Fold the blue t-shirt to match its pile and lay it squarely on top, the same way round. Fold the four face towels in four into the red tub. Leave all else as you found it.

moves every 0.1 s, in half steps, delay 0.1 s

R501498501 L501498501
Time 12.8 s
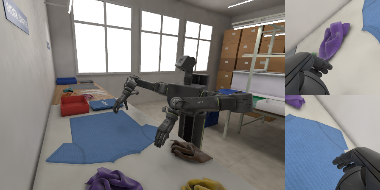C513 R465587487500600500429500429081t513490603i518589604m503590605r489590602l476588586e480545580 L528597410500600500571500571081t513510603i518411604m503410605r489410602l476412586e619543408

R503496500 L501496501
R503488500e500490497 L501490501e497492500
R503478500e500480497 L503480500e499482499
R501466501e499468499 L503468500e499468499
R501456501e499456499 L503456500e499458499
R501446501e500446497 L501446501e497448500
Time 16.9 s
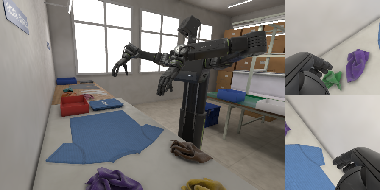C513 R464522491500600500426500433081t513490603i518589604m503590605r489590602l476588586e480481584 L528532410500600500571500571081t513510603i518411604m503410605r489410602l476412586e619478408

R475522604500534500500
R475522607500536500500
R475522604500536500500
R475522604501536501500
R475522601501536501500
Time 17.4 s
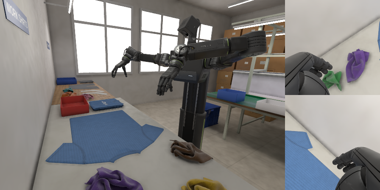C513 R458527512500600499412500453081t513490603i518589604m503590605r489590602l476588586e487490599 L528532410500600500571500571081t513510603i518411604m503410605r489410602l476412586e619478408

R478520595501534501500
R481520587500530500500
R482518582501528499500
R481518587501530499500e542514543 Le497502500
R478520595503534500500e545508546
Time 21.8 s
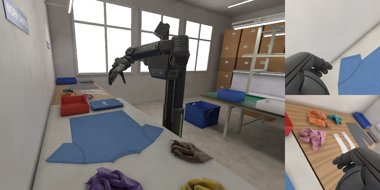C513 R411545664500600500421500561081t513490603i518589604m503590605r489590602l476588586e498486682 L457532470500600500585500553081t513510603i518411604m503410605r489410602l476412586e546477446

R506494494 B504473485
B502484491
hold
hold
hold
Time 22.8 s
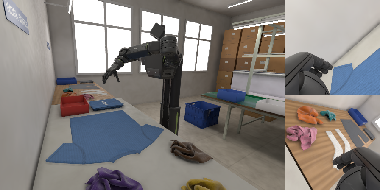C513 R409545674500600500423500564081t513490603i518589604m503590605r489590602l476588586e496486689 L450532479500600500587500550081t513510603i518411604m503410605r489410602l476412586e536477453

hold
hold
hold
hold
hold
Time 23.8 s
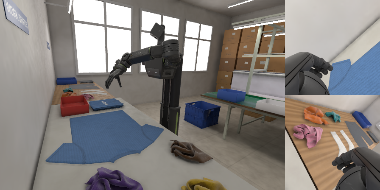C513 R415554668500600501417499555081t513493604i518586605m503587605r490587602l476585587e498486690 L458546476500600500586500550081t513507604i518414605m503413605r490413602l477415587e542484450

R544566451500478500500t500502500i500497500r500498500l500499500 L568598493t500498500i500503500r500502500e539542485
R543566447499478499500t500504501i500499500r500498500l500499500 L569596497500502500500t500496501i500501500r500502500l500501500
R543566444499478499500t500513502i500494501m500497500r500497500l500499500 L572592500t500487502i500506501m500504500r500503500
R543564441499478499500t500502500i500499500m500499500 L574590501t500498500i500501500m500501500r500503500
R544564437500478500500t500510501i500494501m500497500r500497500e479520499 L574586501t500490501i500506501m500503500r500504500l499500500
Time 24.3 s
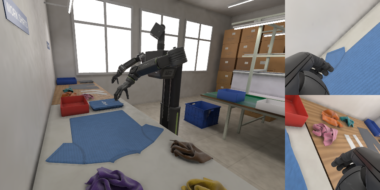C513 R422567658500600500410500543069t513502606i518581606m503584605r490583602l477580590e497487689 L470564476500600500587500549068t513498606i518419606m503417605r490417602l477419589e550493447

R542562435500480500500t500495498i500501499m500498500l499502499 L575584503t500505498i500499499m500502500r500502500
R542562433499478501500t500501500i500499500r500496500l499501500 L575582505t500499500i500501500r500503500l499500500
R542562430499474499500t500514500i500492501m500494500 L577580510t500486500i500508501m500506500e541536498
R541564426499468499500t500501499i500497499m500495500r500496500l500499500 L581578511t500499499i500503499m500505500r500504500l500501500e541534501
R539562419500466500500t500499499i500498499m500495500 L585576515t500501499i500502499e545536502
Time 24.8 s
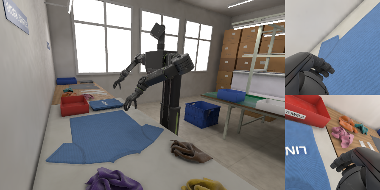C513 R431580644500600500404500527055t513509606i518575606m503579605r490579602l477580590e489491688 L486580477500600500587500549055t513491606i517425606m503422605r490421602l477422591e559502446

R538562414500464500500t500495499i500501499m500496500r500496500l500497501 L588574518t500505499i500499499m500503500r500504500l500501501e555546506
R536560407500464500500t500503500i500499500m500498500 L591572521t500497500i500501500
R536560404499462499500t501514500i500494501m500496500r500496500l500497501 L592570522t500486500i500506501m500504500r500504500l500501500
R535560400499462499500t500500499i500499500m500499500 L592566522t500500499i500501500m500501500e555538512
R533560399499462499500t500510499i500493500m500495500r500496500l500496501 L592564525t500490499i500507500m500504500r500504500l500503501e554536513
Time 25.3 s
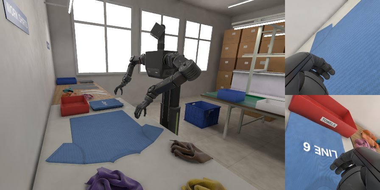C513 R438593626500600500400500501049t513512605i518573606m504574605r490574602l477575591e472499681 L503595481500600500587500549049t513488605i518427606m504426605r490426602l477425591e570511448

R530558399499464501500t499496500i500501500m500498500r500498500 L590560525t500504500i500499500m500502500r500502500e550530512
R530556399499464501500t499500500i500497500m500495500r500496500l500496500 L588556526t500501500i500504500m500505500r500504500l500504500
R529554400499464501500t500502500i500498500m500498500l500498500 L585552524t500497500m500502500l500503500
R529554400500464500500t501512498i500494499m500497499r500496500l500497500 L583548524t501488499i500506500m500503500r500504500l500503500
R525552399500462500500t500501500i500499500m500497500 L580546524t500499500i500501500m500503500
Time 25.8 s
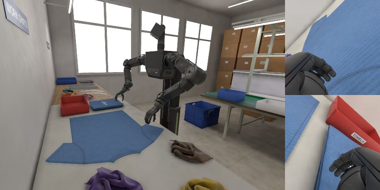C513 R443605605500600500403500476043t513514604i518569606m504569605r490569602l477571592e456511667 L521607486500600500587500549043t513486604i518431606m504430605r490431602l477429592e579516451

R522550396499462499500t500504500i500498500r500497500l500497500 L577544524t500497500i500503500r500503500l500503500
R519548396499462499500t500495501i500498500m500497501 L574540524t499505500m500503500e527522515
R518544401500466500500m500498500 L568534524e531520516
R513530429500476500500t500497500 L550522517m500502500e526514514
R509516462 L529512511t500501500
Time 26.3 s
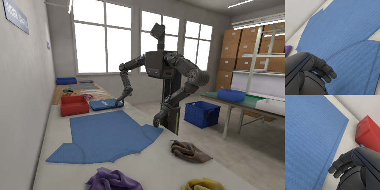C513 R447614585500600500412500453040t513513605i518566605m504566605r490566602l477568592e447521650 L535615490500600500587500550041t512487604i517434606m504434605r490433602l477432592e584520453

hold
hold
hold
hold
hold
hold
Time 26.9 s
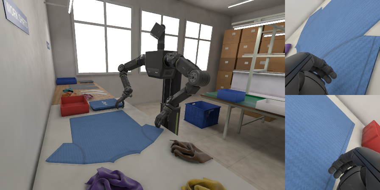C513 R447615583500600500413500451040t513513604i518566605m504566605r490566602l477568592e447522649 L536615491500600500587500550041t512487604i517434606m504434605r490433602l477432592e585521454

R500500503
hold
hold
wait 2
R497512503 L500512503
R494524503 L499526504
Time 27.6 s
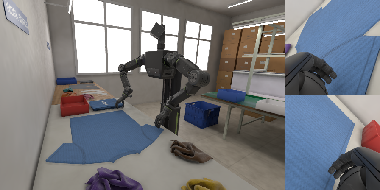C513 R447616584500600500413500451040t513513604i518566605m504566605r490566602l477568592e447522649 L536616491500600500587500550041t512487604i517434606m504434605r490433602l477432592e585521454

R494532503 L500532506
R496530502 L500530506
R499524501 L500524503
R499518501 L501518501
R501514501 L501514501
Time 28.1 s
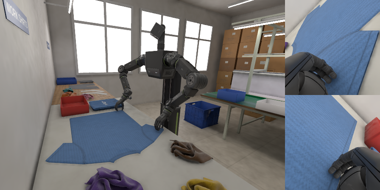C513 R446621584500600500413500451040t513513604i518566605m504566605r490566602l477568592e447525647 L536621491500600500587500550041t512487604i517434606m504434605r490433602l477432592e582525455

L501510501
R501504501
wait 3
Li500501499
hold
hold
Lm499499500
hold
Rm499501501 Li501500500
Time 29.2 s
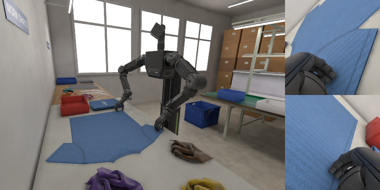C513 R446622584500600500413500451040t513513604i517566605m503566605r490566602l477568592e447526646 L536622491500600500587500550040t512487604i518434605m503434605r490433602l477432592e581526455

hold
Li501500501
Li500500501m500499501
R501502501 Lt501499501
hold
hold
Ri501500500m500501500 Lm501499500
Lt501500500
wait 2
R501504501 L501506501t501500499
R501508501 L501508501
L501510501i499500499
Ri500500501m500501501
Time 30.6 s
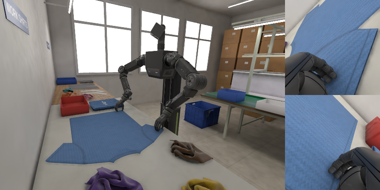C513 R446623584500600500413499451040t513513604i518566605m503566605r490566602l477568592e447526646 L536622491500600500587500550040t512487604i518435606m504434605r490433602l477432592e581526455

Lm499500501
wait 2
R500506500t500503500i500498499m500498500r500497500l500497500 L499506499t501497501i500502501m500502501r500503500l500502500
R499504499t501511499i500493499m500497500r500493500l500493500 L497504497t501492500i500503500m500502500r500506500l500505500
R496502499t502525494i500486497m500493498 L496504496t502477495i500511499m500506499
R494502497t504537486i499479494m500490497r500495500l500495500 L496504496t504463487i500519496m500510498r500504500l500504500
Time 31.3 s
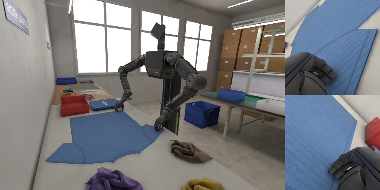C513 R445622584499600499413499451033t513518604i518562605m503564605r490562602l477563592e447526646 L535622491500600500587500549036t512485604i517436605m503435605r490437602l477435592e581526455

R494502497t504534484i499479493m500488497r500495500l500495500 L496504496t505463484i500521494m500512497r500504500l500504500
Rt502522489i499484495m500489498r500494500l500494500 L496502499i500518494m501511497r500506500l500506500
R496500499t502516492r500494500l500494500 L496500499t502486493i500515495m501509498r500507500l500507500
R496500499i500483495m500493499r500494500l500495500 L496500499t502486493i499516495r500506500l500507500
R494500497t502516491m501493498r500495500l500495500 L494500497t501485492i499517494m500507499r500505500l500505500
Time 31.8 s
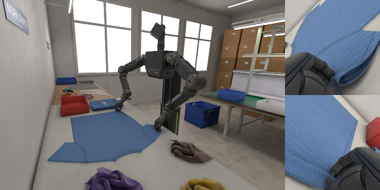C513 R444623583500600500413500451000t514540599i516552604m503552603r490553602l477554592e447526646 L534623491500600500587500550000t515458598i518447604m504448603r490446602l477444592e581526455

R494500497t502518490i500482494m501492498r500495500l500495500 L494502497t502483490i499519493m500507498r500504500l500504500
R494502497i500482493m501492498r500496500 L496502496t502482490i499520493m500508498r500504500l500503500
R494502497t502520488i500481492m500491497r500497500l500497500 L496502496t502482489i499520492l500503500
R494502497t503523486i500479491m500490496r500497500l500497500 L496502496t502480488i499521492m500508497r500503500l500503500
R496502496 L496502496t503479487i500522491m500509497r500503500l500503500
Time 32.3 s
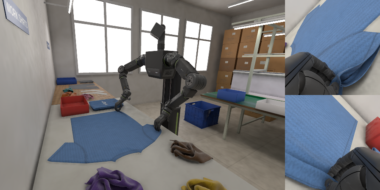C513 R443623583500600500413500451000t516539600i519550605m504550604r490547602l476549592e447526645 L533623490500600500587500550000t516458599i519447605m504450604r490451602l477449592e581526455

R496502496t502524485r500498500 L494502497
R496502496t502525484i498478490m501490496l501498500 L494502497t503480487i493517492m500510496r500502500l500502500
Rr500499500 Li500521491r500502500l500502500
Rm501489496r500499500 Lt507480487m502512495
Rr500498500l500499500 Li500522490
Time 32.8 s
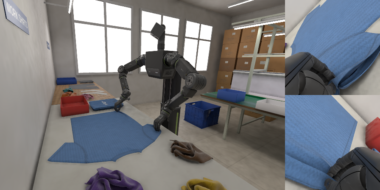C513 R442622582500600500413500451000t516539600i518550605m504550605r490545602l477546592e446526645 L532622489500600500587500549000t511456598i516449605m502449605r490454602l477453592e580526455

Rt502526484i498477490m500489495 Lr500501500l500501500
Ri498477489l500499500 Lt506479487i500522490
Rt502527483m500489495 Lt506479486m500512494r500501500
Ri498476489m500488495r500499500l500499500
Ll500501500
Rt503527482m501488494l500499500
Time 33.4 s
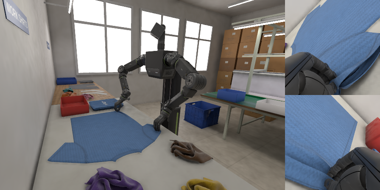C513 R442622582500600500413500451000t515539601i518550606m503549605r490543602l477545592e446526645 L532622489500600500587500550000t512456599i518450605m503450605r490456602l477454592e580526455

R501504501t503528482r500499500l500499500
Ri498475488
Rm501489494
R500500500r500499500 L496496499
R496494499 L487480493
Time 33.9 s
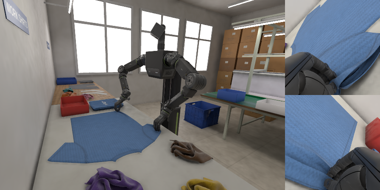C513 R442622582500600500413500451000t516539601i517550606m504548605r490542602l477544592e446526645 L532622489500600500587500550000t512456599i519450605m503450605r490456602l476455592e580526455

R494488497501500499500 L476466488
R493484496501498496500l500499500 L469454484
R493480496m500488494 L466448481
R491480495501500496500 L464444480
R490478496503500497500t503528481 L461440477
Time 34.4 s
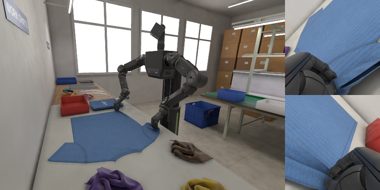C513 R440619581502600501413502451000t516539601i517551606m503547605r490541602l477543592e446523646 L525613485500600500587500550000t512456599i519450605m503450605r490456602l476455592e582520453

R490478493503500497500 L457438475e501462487
R489476495503500497500e489478495 L453436474
R487476493501500496500 L450436474
R486476492503500494500 L447436471
R486478492503500494500 L446438470
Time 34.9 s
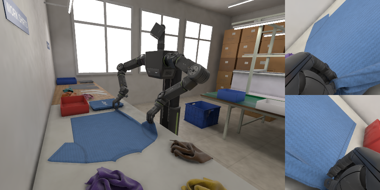C513 R438615579505600502413505451000t516539601i517551606m503547605r490541602l477543592e444519645 L516601480500600500587500550000t512456599i519450605m503450605r490456602l476455592e582513451

R486478492503500494500 L443440467
R486480492503500494500 L443446467
R484482490 L438452466
R484484490503500494500 L438458466
R483486492504500496500 L437466465
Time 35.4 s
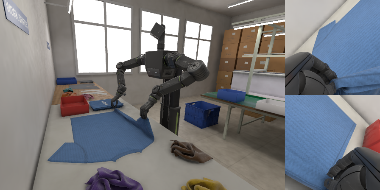C513 R435611577508600504414510451000t516539601i517551606m503547605r490541602l477543592e442516644 L504591473500600500587500549000t512456599i519450605m503450605r490456602l476455592e580509449

R483490492503500494500 L437474465
R483492492504500496500 L436484463
R484496490503500494500 L434494465
R484500490503500494500 L436504463e445504494
R483502492503500494500 L437514465499500501500
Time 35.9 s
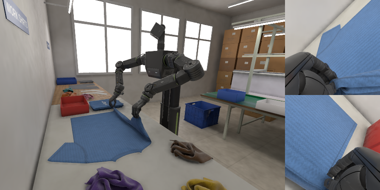C513 R431610575513599507414515451000t516539601i517551606m503546605r490541602l477543592e441514642 L489588465500600500587500549000t512456599i519450605m503450605r490456602l476455592e572509448

R483506492503500494500 L437522465
R484508490503500494500 L438530466
R484510490 L440538467
R486512492504500496500 L440546467
R486514492 L443550467
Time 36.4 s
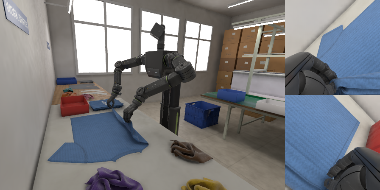C513 R427612573517598509415519451000t516539601i517551606m503546605r490541602l477543592e439514638 L476596458500600500587500549000t512456599i519450605m503450605r490456602l476455592e560512448

R486516492504500496500 L444554469
R487518493 L448556470e435528516
R487518493501500496500e498514482 L451558473
R489518495501500496500e500514486 L456556474
R489516495501500496500e500514483 L457554475
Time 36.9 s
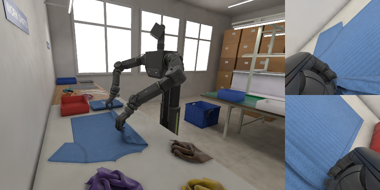C513 R424615572519598511415522452000t516539601i517551606m503546605r490541602l477543592e438516634 L466606452500600500587500549000t512456599i519450605m503450605r490456602l476455592e547518451

R491516495501500496500 L460552478
R491516495503500497500 L461550480
R491514495503500497500 L466546481
R493512496 L468544481
R494508497 L476532485
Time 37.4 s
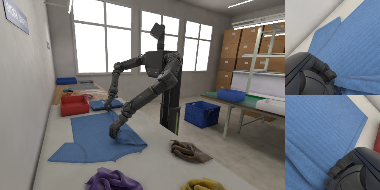C513 R422619571522597512416525452000t516539601i517551606m503546605r490541602l477543592e438517631 L458617448500600500587500549000t512456599i519450605m503450605r490456602l476455592e537525457

L486518492
R500502500
hold
hold
hold
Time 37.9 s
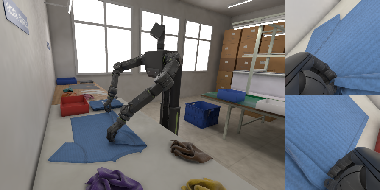C513 R422619570522597512416525452000t516539601i517551606m503546605r490541602l477543592e438518630 L456619446500600500587500549000t512456599i519450605m503450605r490456602l476455592e534527459

hold
hold
L503498503
hold
L504498501
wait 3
R500500500t503528482m501490495 L500500503499500501500
R497500497497500503500t501520488i499479491m501493496r500502500l500502500 L497500503499500504500t504487493i498517493m501509496r500498500l500498500
R494502494497500506500t498501499i500493497m501502499r500507500l501505500 L492502503497500506500t502505502i499505498m500502499r499493500l500494500
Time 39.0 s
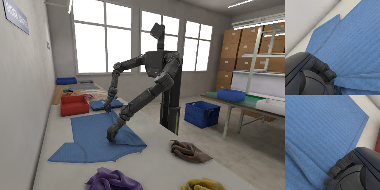C513 R422620570522597512416525452000t516540601i518551606m503546605r490542602l477543592e438518630 L456619447499600499587501549000t512456599i518450605m503450605r490456602l476455592e535527459

R490502493497500506500t497491503i500498499m501503501l500508500 L487502502496500507500t501515506i499500500m500499500r500492500
R486502489497500506500t496483504i499504499m500509501r500508500l500510500 L480502503496500507500t501524506i500493500m500494500r500490500l501490500
R478500485496500507500t496486503i499501499m500504501l500505500 L475500503496500507500t501519505i500497500m500498500r500497500l500495500
R474500481496500507500t498486501i500507500m500508500r500508500l500509500 L469500503496500507500t500514502i500493500m500494500r500494500l500493500
R470500479496500507500t499498500i500501500m500501500r500503500l500503500 L463498504496500507500t500502500i500499500m500499500r500499500l500498500
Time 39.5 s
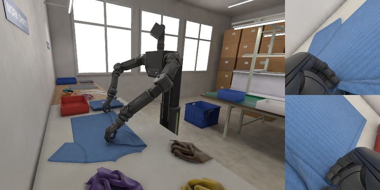C513 R418620567517598510415520452017t512524605i517553605m503554606r490552602l477553592e438520628 L451620447494600497587506549020t513478605i518446605m503446605r489446602l477445592e533530461

R467498477496500507500t500496500i500506500m500505500r500507500l500508500 L462498502495500509500t500504500i500494500m500494500r500493500l500493500
R466498475496500507500t501500500i500502500m500501500r500503500l500503500 L459498505495500509500t500499499i500499500m500499500r500498500l500498500
R466498475496500507500t501494500i500508500m500507500r500508500l500508500 L459498505495500509500t500505500i500494500m500494500r500493500l500493500
R467496477t500499500i500501500m500501500r500502500l500501500 L460496504496500507500t500501500i500499500m500499500r500499500l500499500
R471486478496500504500t500494500i500506500m500506500r500506500l500506500e494494475 L463486504t500506500i500494500m500493500r500494500l500493500
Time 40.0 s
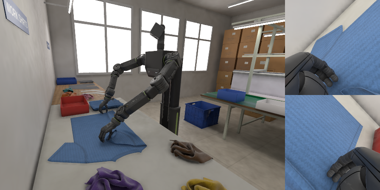C513 R411620562513599508414515451029t513519605i517560605m503560606r490560602l477562592e438521624 L443620447489599494586513549030t512482605i518440605m503440606r490439602l477438592e527533466

R476472482t500494500i500506500m500506500r500506500l500506500 L468474502t500505500i500495500r500495500
R483452486i500506500 L476452502i500495500
R490434490 L484434502e495456476
R496418496 L496418502e508444463
R500414500 L501414501
